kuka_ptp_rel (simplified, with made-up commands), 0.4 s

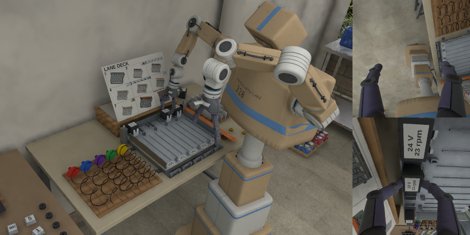R joints 11 102 -68 115 -18 -8 -6, 205 -521 92, 24 8 -97, -26 97 1, 35, tips 0 -24 145, 0 27 146. L joints 137 3 -118 82 -73 49 -105, 394 110 430, 0 0 -100, 0 -100 0, 126, tips 0 75 146, 0 -74 147. Torso joints 657. Base. Camera 995 872 1105, -44 -71 -55, -88 47 9

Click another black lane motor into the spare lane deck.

R: PTP_REL {A1 0.31, A2 1.44, A3 0.38, A4 1.33, A5 -0.50, A6 0.23, A7 0.67}
R: GRIP(22.3)
R: SET_thumb({thumb_x 0.0, thumb_y -37.1, thumb_z 18.3})
R: SET_index({index_x 0.0, index_y 52.6, index_z 32.1})
L: PTP_REL {A1 -0.02, A2 0.15, A3 0.04, A4 0.16, A5 0.02, A6 -0.10, A7 0.04}
